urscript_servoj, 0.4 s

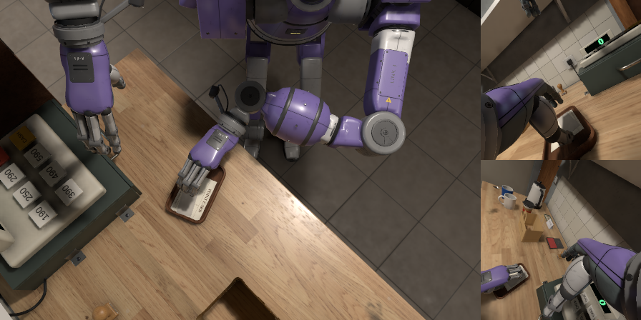R joints 39 122 26 99 117 -79 22, 433 -350 1225, 0 0 -100, 100 0 0, 96, tips 15 -12 123, 21 106 124, 4 106 125, -13 107 122. L joints 105 -2 -88 109 5 -78 81, 457 -255 952, 45 -36 -82, -69 44 -57, 62, tips 15 -8 124, 21 -85 125, 4 -85 125, -12 -86 122. Torso joints 345. Camera 712 -140 1804, -33 -1 -94, -1 100 0
servoj([0.6865, 2.1375, 0.4625, 1.7318, 2.0363, -1.3766, 0.3883]) # right
rq_move(0) # right
set_thumb([0.015, -0.012, 0.123]) # right
set_index([0.021, 0.106, 0.124]) # right
set_middle([0.004, 0.106, 0.125]) # right
set_ring([-0.013, 0.107, 0.122]) # right
servoj([1.8358, -0.0359, -1.5336, 1.9091, 0.0919, -1.3613, 1.4053]) # left
rq_move(90) # left
set_thumb([0.015, -0.008, 0.124]) # left
set_index([0.021, -0.085, 0.125]) # left
set_middle([0.004, -0.085, 0.125]) # left
set_ring([-0.012, -0.086, 0.122]) # left
set_torso([0.345])

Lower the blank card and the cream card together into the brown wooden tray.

servoj([0.6865, 2.1374, 0.4623, 1.7327, 2.0360, -1.3763, 0.3889]) # right
servoj([1.8504, -0.0193, -1.5008, 1.9927, 0.1223, -1.4319, 1.3886]) # left
set_middle([0.004, -0.086, 0.125]) # left
set_ring([-0.012, -0.086, 0.121]) # left
